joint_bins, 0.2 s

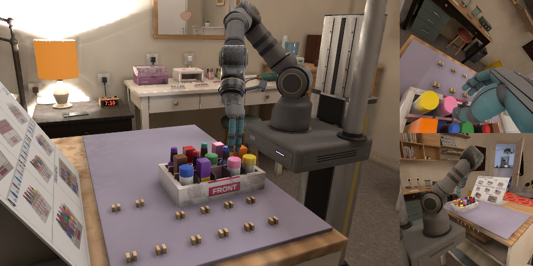R joints 49 42 87 120 -45 26 -2, 414 243 123, 3 6 -100, 48 88 7, 35, tips 12 23 104, 18 70 106, 3 70 105. Torso joints 471. Base. Camera 767 843 377, -38 -87 -32, -92 39 2

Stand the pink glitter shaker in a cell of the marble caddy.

129 128 132 126 130 132 127 110 128 128 128 128 128 128 128 128 128 128 128 128 128
